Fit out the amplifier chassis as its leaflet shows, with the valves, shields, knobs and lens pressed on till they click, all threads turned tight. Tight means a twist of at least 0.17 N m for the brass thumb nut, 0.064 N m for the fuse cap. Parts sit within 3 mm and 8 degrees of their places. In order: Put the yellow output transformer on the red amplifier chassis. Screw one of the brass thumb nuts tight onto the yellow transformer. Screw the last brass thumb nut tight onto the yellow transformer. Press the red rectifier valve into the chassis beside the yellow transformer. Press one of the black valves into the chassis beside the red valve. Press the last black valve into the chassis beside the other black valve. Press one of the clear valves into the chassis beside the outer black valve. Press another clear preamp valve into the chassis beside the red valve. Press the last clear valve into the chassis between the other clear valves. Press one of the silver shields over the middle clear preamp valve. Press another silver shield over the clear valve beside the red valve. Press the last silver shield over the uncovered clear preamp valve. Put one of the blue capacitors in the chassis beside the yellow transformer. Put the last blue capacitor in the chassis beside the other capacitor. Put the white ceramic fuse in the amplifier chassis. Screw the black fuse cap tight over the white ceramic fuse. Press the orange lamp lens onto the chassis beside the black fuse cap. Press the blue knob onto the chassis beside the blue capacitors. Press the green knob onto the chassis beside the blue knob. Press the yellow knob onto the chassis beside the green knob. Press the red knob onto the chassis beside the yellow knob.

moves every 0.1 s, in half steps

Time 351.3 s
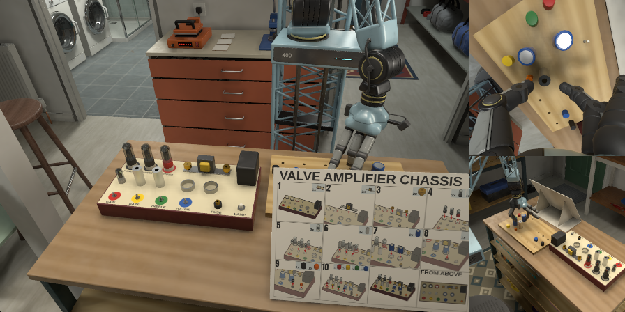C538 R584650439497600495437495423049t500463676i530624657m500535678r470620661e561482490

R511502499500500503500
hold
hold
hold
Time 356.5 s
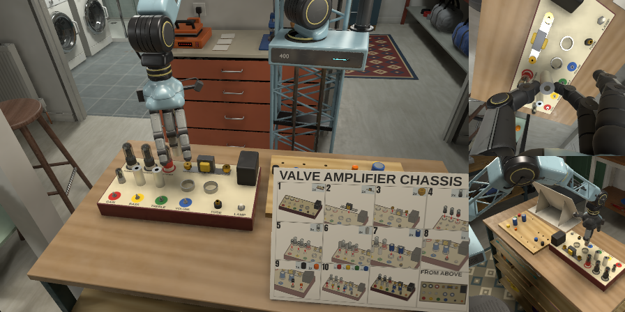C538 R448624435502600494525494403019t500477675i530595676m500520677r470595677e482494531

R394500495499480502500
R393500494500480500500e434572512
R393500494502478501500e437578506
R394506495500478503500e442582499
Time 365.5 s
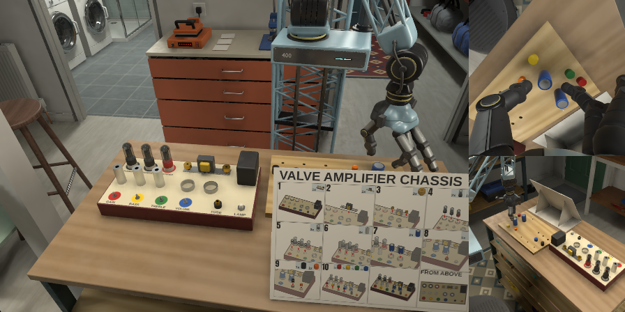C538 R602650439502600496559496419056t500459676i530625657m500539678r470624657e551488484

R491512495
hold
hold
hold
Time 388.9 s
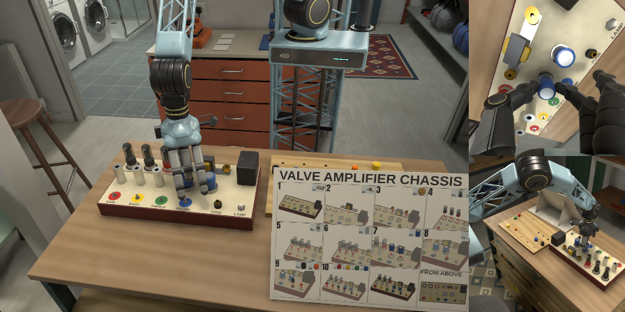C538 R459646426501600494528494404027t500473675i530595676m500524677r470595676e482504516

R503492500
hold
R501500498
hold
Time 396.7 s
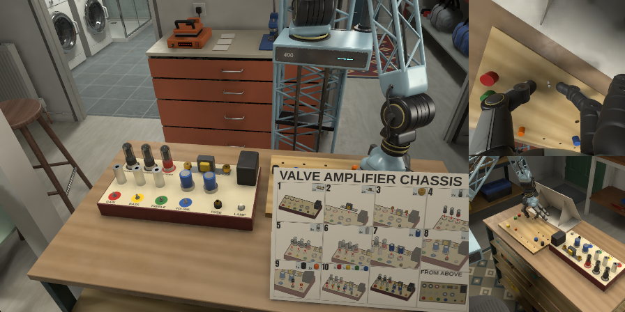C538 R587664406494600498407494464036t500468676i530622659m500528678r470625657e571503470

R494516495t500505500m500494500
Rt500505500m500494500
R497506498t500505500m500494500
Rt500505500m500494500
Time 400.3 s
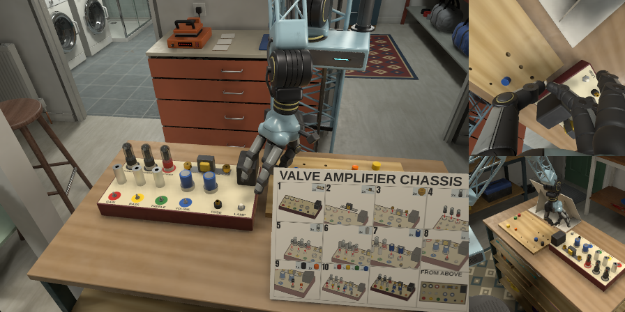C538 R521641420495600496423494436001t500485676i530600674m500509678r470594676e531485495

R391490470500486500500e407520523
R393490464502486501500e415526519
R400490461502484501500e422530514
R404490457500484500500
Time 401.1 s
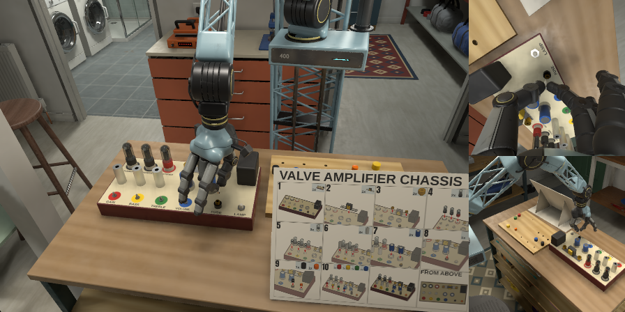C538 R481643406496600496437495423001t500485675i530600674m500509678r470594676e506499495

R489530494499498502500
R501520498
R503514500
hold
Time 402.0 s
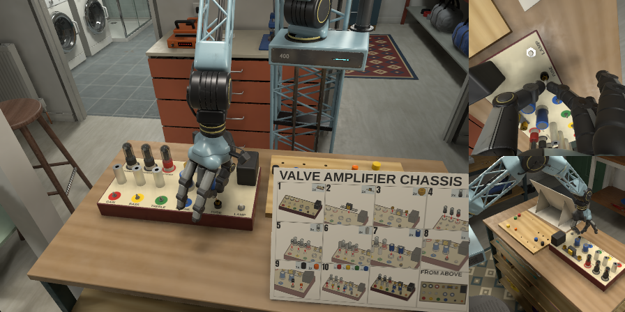C538 R481646406496600495437494422001t500485676i530600674m500509678r470594676e505502493

hold
R500502500
R497502500
hold
hold
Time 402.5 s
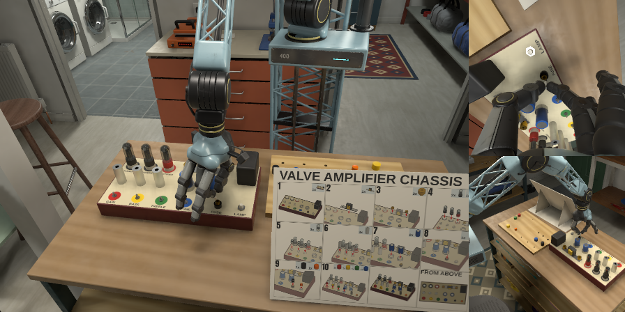C538 R480646406496600495437494422001t500485676i530600674m500509678r470594676e505502493

R501502498
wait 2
R504504498
R507508498501500498500
R507508498
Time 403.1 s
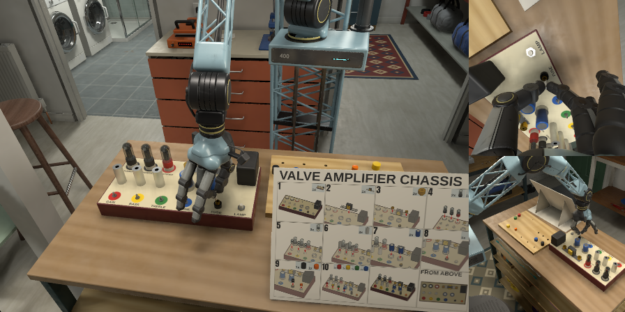C538 R480647406497600496437495422001t500485675i530600674m500509678r470594676e505502493

R506508499
R506506499498500499500
hold
R501506498
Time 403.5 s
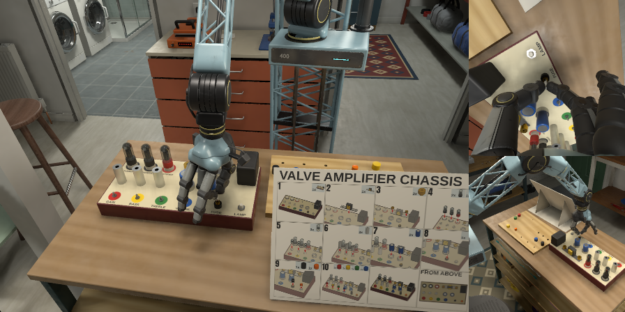C538 R481648406497600495437495422001t500485676i530600674m500509678r470594676e504503493

R503508500
R503508500
R503508500
R501510498
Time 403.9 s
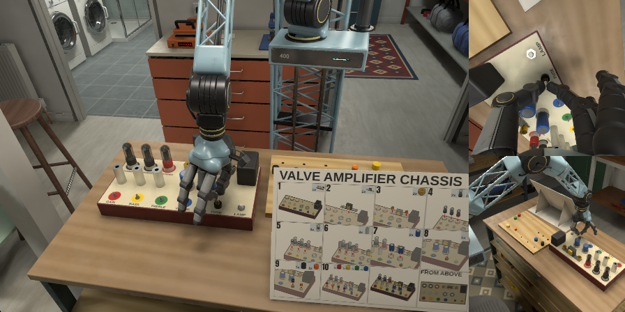C538 R481649406497600495437495422001t500485675i530600674m500509678r470594676e504503492

R501512498
R501514498
R503514500
R503514500
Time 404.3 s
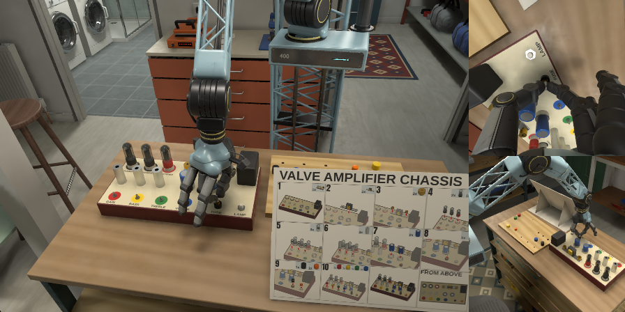C538 R481651406497600495437495422001t500485675i530600674m500509678r470594676e504504491

R503512500
R501512498
R501512498
R503510500
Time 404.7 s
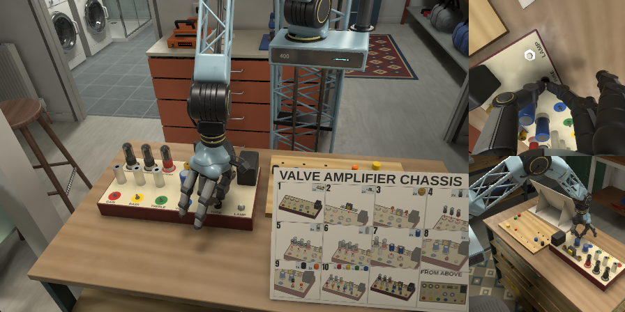C538 R481653405497600495437495422001t500485675i530600674m500509678r470594676e503506490

hold
hold
hold
R501502498t500505498i500499500m500491496
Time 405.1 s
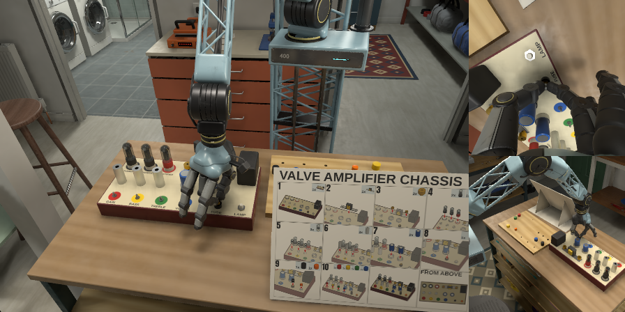C538 R481653406497600495437495422001t500485675i530600675m500509678r470594676e503506490

Rt500501500i500499500m500498500
Rt500499500i500501500m500501500
R503500500
Rt500499500m500500499
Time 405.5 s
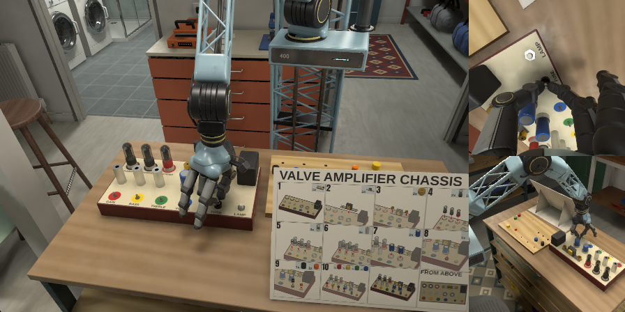C538 R481653406497600495437495422004t500483676i530601674m500511679r470594676e503505491

R501496498t500499500m500501500
R503484500t500496500m500504500e477498520
R506466502500498500500t500491500i500510493m500510500r500513493e480486528
R516444512500494500500t500489500i500512492m500512499r500520489e489466542
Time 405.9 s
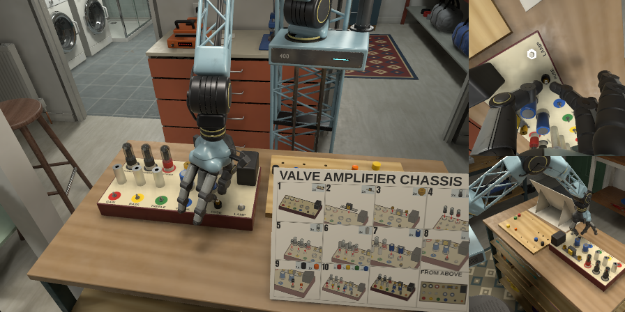C538 R481648406497600495438495422016t500478676i530605672m500517678r470601673e503503492

R530430527502486501500t500488500i500514491m500512500e498450554
R551434548502478501500t500489500i500515489m500511500r500514491
R567452566500470500500t500493500i500511491r500512491
R577474574501466498500t500497500r500509493
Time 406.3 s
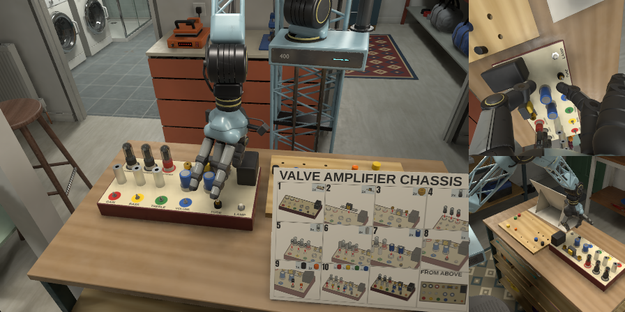C538 R493635417497600494453493412040t500467676i530620661m500529678r470621660e508490503

R581488578503464500500t500501500i500505496r500505495
R583500579503464500500t500501500
R583508579503464500500i500505496r500501499e499468550
R580518579503464500500i500502498r500505496
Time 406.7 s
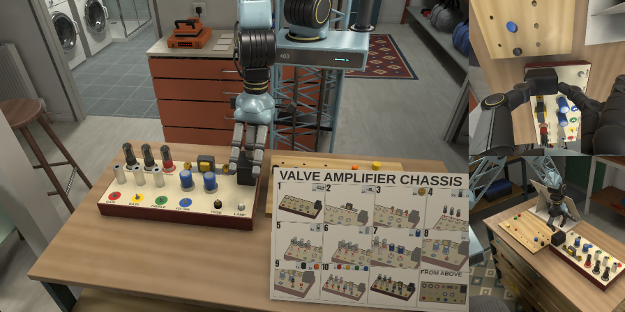C538 R510635434498600494478494403040t500467676i530625657m500530678r470621660e514480512

R578532575501466498500r500505496
R573552566501468498500i500501499
R562572557503474500500i500503497
R541584538503482500500i500503497
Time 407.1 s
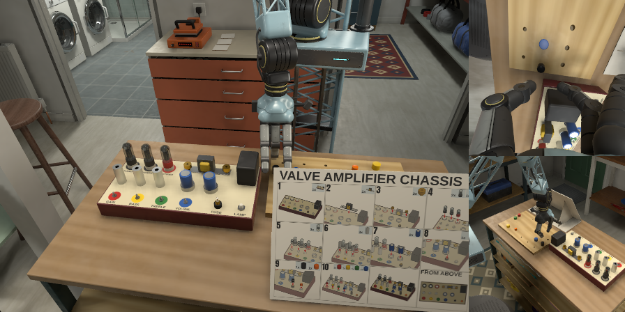C538 R523646448499600495499495400040t500467676i530623659m500530678r470624658e519478511

R527582521501490498500
R511564509
R505544504
R503524500
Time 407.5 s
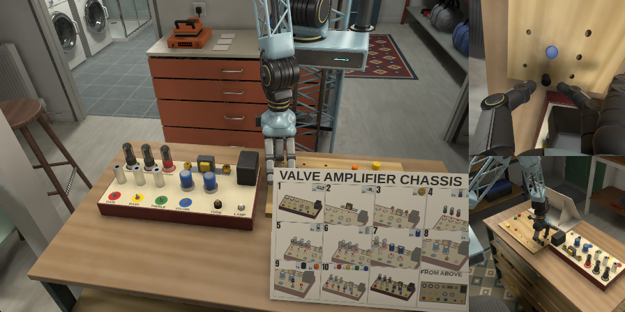C538 R526658450500600495502495400040t500467676i530622659m500530678r470623658e520485501

hold
hold
hold
R501504498
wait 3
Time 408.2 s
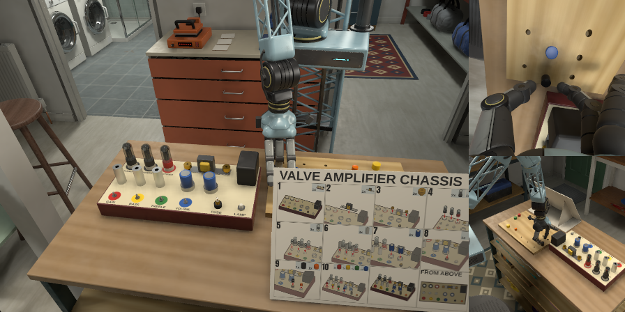C538 R525658449500600495502495400040t500467676i530622659m500530678r470623658e520485500

R500518500t500504500i500503498m500496500
R497532500502498501500t500507500m500493500e469522493
R500536500t500510500m500490500e469524491
R503530500t500511500m500489500
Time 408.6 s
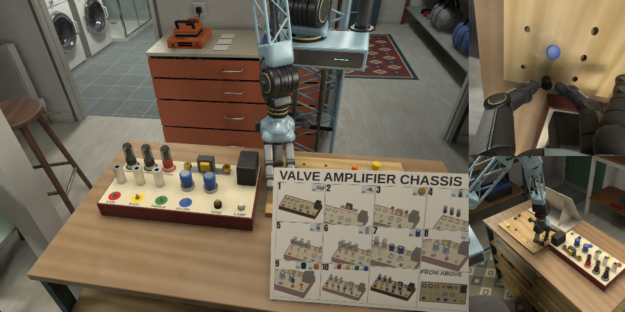C538 R525663449500600495503495400028t500473676i530624657m500524678r470623658e519488497

R503518500t500503499m500495498r500501499
Rt500509497i500495504m500487495r500498501
Rt500514494i500493506m500478490r500495504
Rt500519493i500492506m500473488r500493506
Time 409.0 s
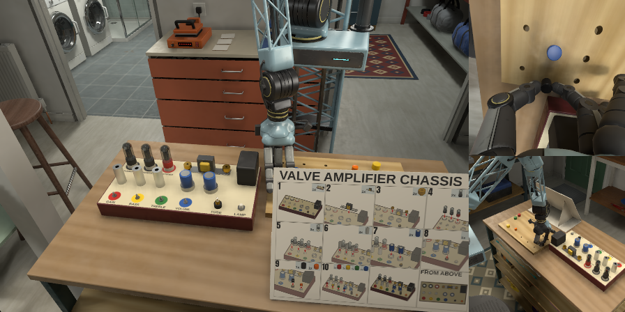C538 R525665450500600495503495400016t500478675i530621660m500518677r470618663e520490495

Ri500492506r500494505
R503500500i500492506r500495503
R503486500t500517493i500492505r500495503
R503466500i500492505r500496503
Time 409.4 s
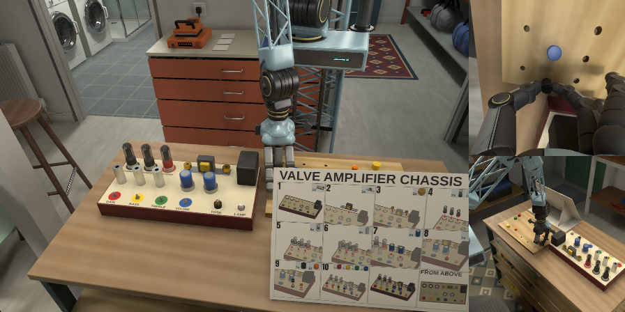C538 R525663450500600495503495400015t500479675i530611667m500518677r470610669e520489496

R503442500i500492505r500493504
R501424498500502500500i500492505r500494503
R495412493500504500500i500492504r500498501
R488410486500508500500i500492504r500496502
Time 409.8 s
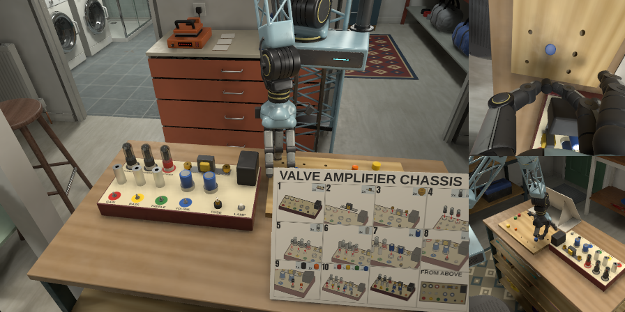C538 R524648449499600495501495400015t500479675i530601673m500518677r470604672e520479509

R469424465501516498500
R450444444501526498500e458498540
R437466432501534498500i500498501r500496502e453516514
R432482428500536500500e458524495
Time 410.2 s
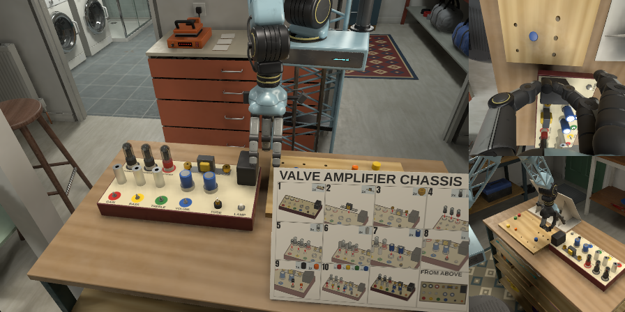C538 R515634440499600495484495401015t500479675i530596676m500518677r470599674e516477516

R432490428500536500500e461530484
R434494429500536500500e462532480
R432496428499536502500e465534477
R432496428500536503500e466536475
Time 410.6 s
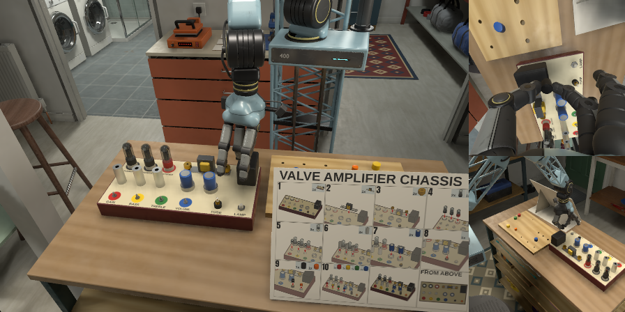C538 R500632425498600496459496409015t500479675i530595676m500518677r470598675e512483509

R435496428499536502500
R435500430499536502500
R439518436499532502500
R447538442499528502500
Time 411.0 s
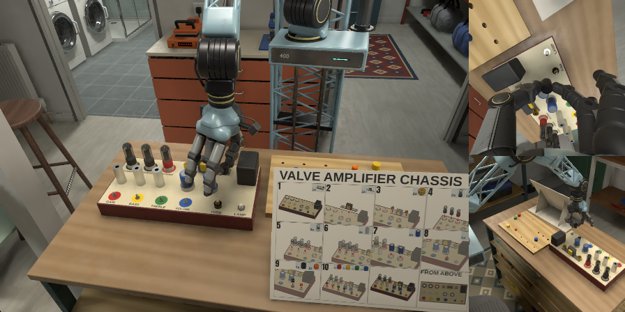C538 R486632411497600497437496423015t500479675i530595676m500518677r470598675e508492501

R467560464499516502500
R491568485499506502500
R503554500
R504534501
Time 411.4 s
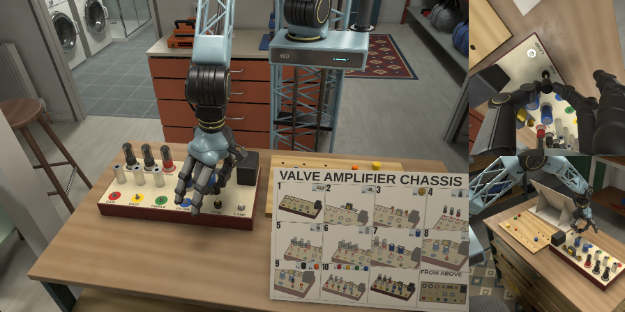C538 R481644406497600497431496428015t500479675i530595676m500518677r470598675e506501493

R503520500
R503514500
hold
R503504500
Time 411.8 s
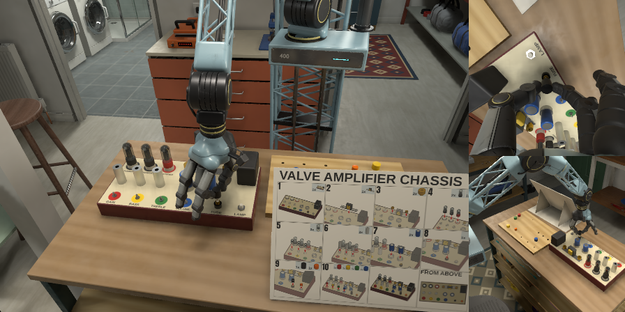C538 R481646406497600497431495428015t500479675i530595676m500518677r470598675e506502492

hold
hold
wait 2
R503506500499500502500
R503512500
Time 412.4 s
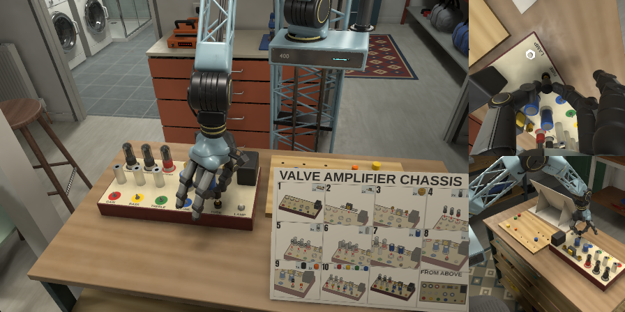C538 R481647406496600496431495428015t500479675i530595676m500518677r470598675e506502492

R503514500
R501512498
R501510498e471512510
R501510498
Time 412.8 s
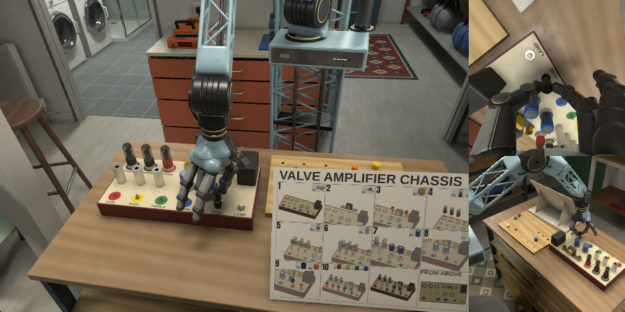C538 R481649406496600496431495428015t500479675i530595676m500518677r470598675e505503491

R501512498
R503512500
R503510500
R503508500
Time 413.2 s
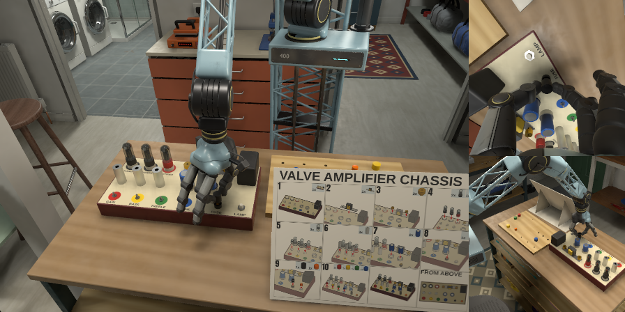C538 R481651406496600496431494428015t500479675i530595676m500518677r470598675e505504491

R501508498
R503508500
R503510500
R503510500
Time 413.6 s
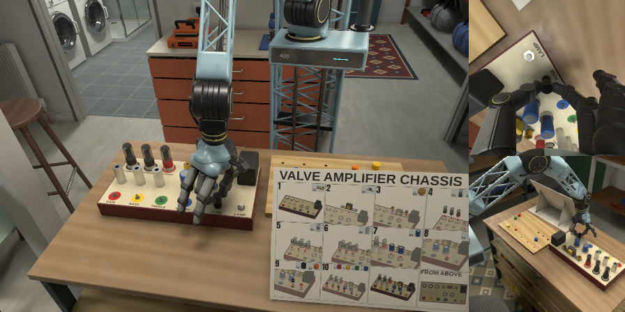C538 R481652406496600496431494428015t500480675i530595676m500518677r470598675e504504490

hold
hold
R503502500
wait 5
R504504498t500509497m500487495r500499500
Rt500499500m500499500r500499500
R504506498m500501500r500501500
R505508497t500499500r500501500
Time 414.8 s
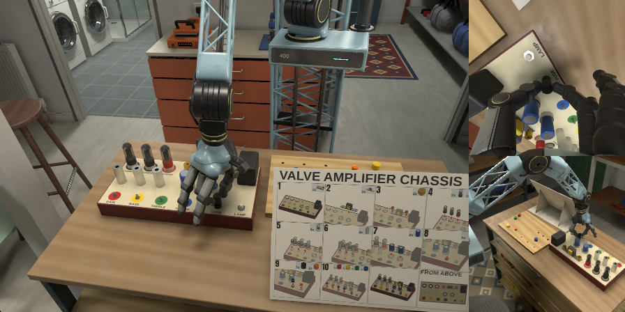C538 R481652406496600496431494428018t500478675i530595676m500520677r470597675e504505490

R515508491t500499500
R523504487t500499500m500500499
R529502495t500498500m500501500
R527502508t500499500
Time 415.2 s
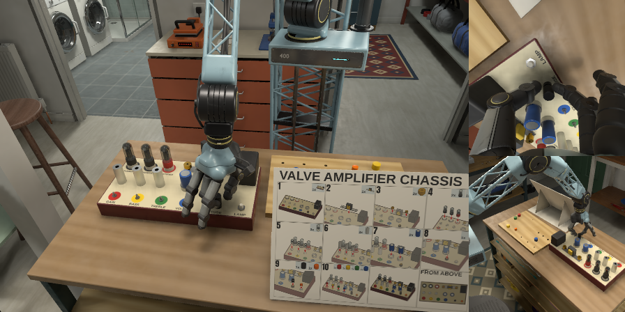C538 R485653405496600496431495428020t500477675i530595676m500521677r470598676e506505489

R509502515t500498500i500510495r500509495
R489502514t500499500
R479504519501500498500
R476504527
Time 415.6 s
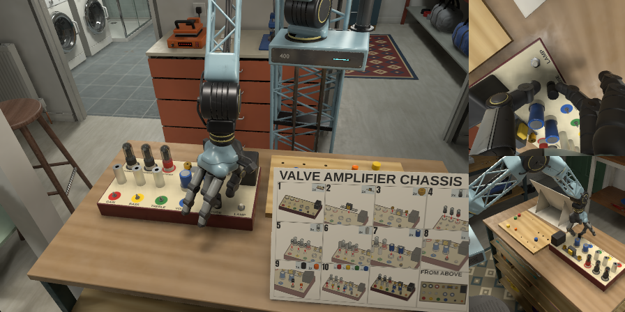C538 R485653407496600496432494427030t500476675i530604672m500529679r470606671e506503490

R482504532m500491498
R488504524m500488497
R475504493m500486496
R460502463m500486496
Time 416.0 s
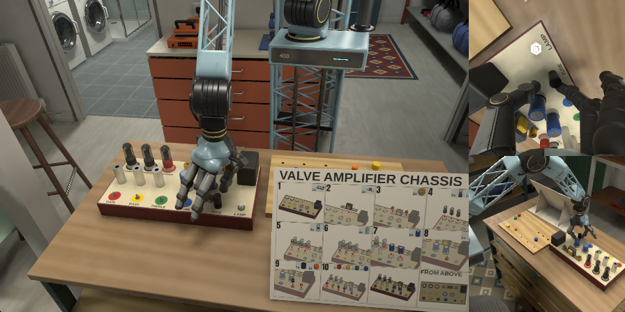C538 R480653410497600496431495428024t500476675i530605671m500523678r470606671e504503492

R476504460i500502499m500493498r500501499
R507504475t500499500i500510493m500502501r500509493
R527500476t500501500m500505502r500509494
R532504467m500505502
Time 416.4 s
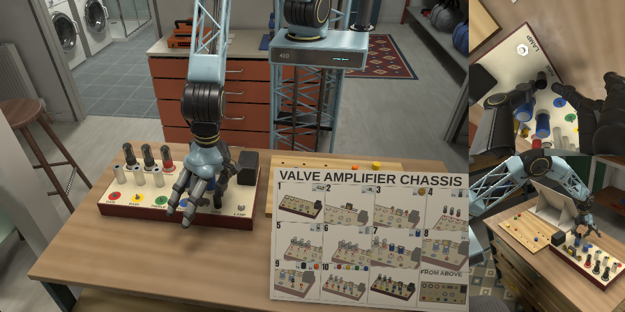C538 R478653405497600497431496427027t500469677i530612666m500520677r470613666e503507490

R523504462t500507499i500503498
R512504472t500509498
R527502508t500509498m500501500e488492516
R540502542t500508498
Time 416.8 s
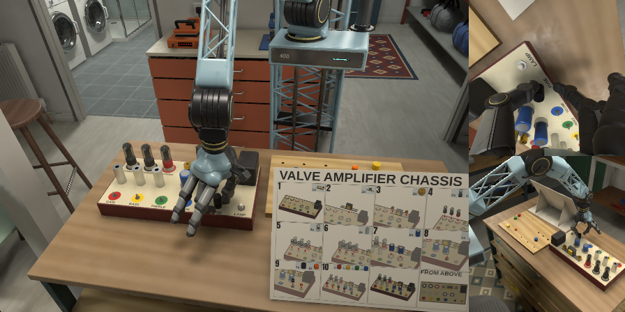C538 R483653401497600497431495428025t500475676i530615664m500522678r470616664e505508487

R526500544t500503499i500502499r500502498
R500502523t500498500i500506496m500501500r500505496
R479506517t500497501m500497499r500505496
R474504526
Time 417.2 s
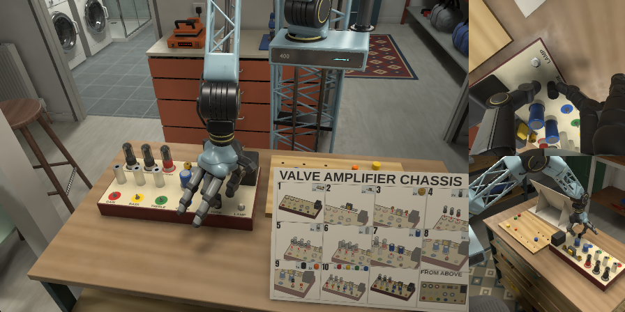C538 R485653407497600496432495427030t500476675i530621661m500529679r470620661e506503490

R482502532m500493498
R488504524m500489497r500501499
R473504492m500487497
R460502460m500488497
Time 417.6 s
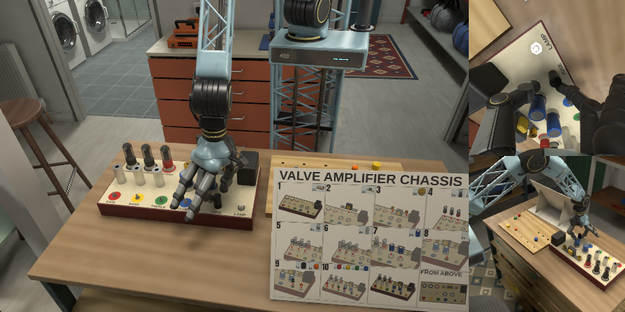C538 R480653410497600496431495428026t500475676i530621660m500524678r470621660e503503492

R477502458i500501499m500496499r500501499
R507504475t500499500i500502498m500502501r500502498
R527502476m500504501
R531504468t500504499
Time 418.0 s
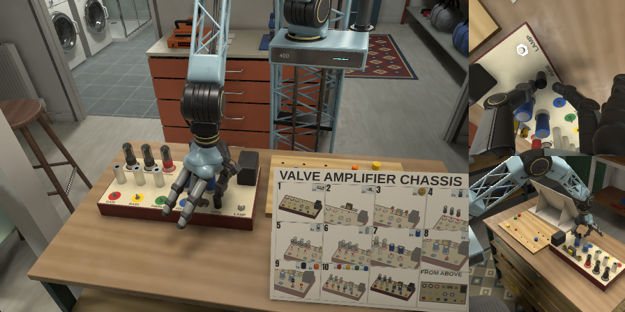C538 R478653405497600497431496427030t500469677i530622659m500521677r470622659e503507490

R523504462
R514504473t500509498
R528502507t500510498e489492514
R542502541t500508498e493470531
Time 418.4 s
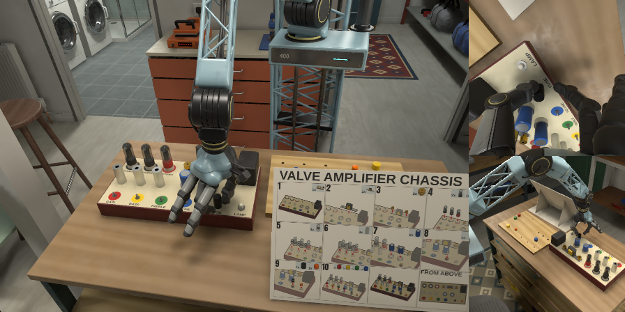C538 R483653401497600497431495428026t500474676i530623658m500523678r470623658e505508487

R526500544t500503499e488474531
R498502524t500498500i500501499r500501499e476492527
R479504517t500497501
R476504527
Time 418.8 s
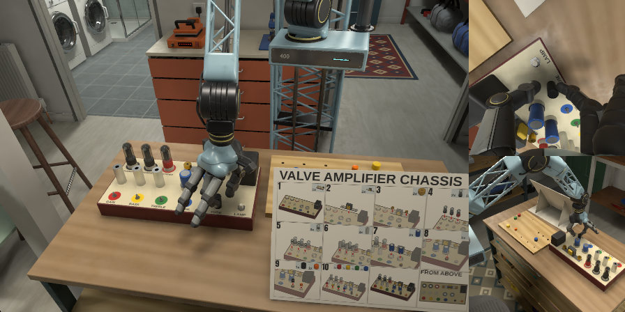C538 R485653407496600496432494427030t500476675i530624658m500529679r470624657e506504490

R485504532m500493499
R490504523m500490498
R473504492m500487498
R460502460m500488497
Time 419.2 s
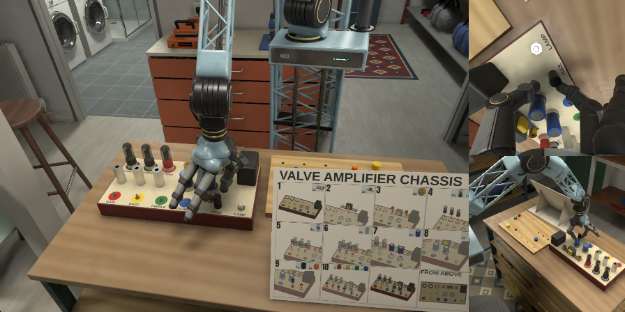C538 R480653410497600496431495428027t500475676i530624657m500525678r470624657e503503492

R477504458m500495499
R507504475m500502500
R526502477m500504501
R531504468t500504499
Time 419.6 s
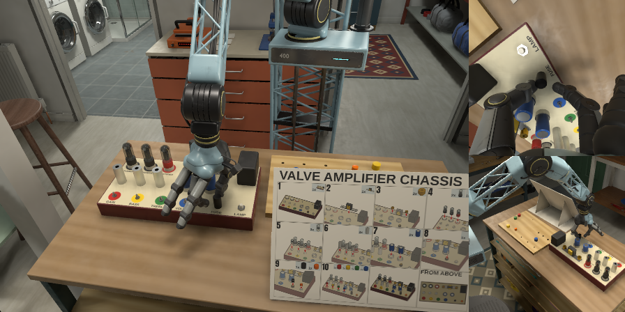C538 R478653405497600497431496427029t500469677i530624657m500522678r470624657e503507490

R524504463t500506498
R519502467t500509498
R529502502t500511497
R540502540t500509498e495470529
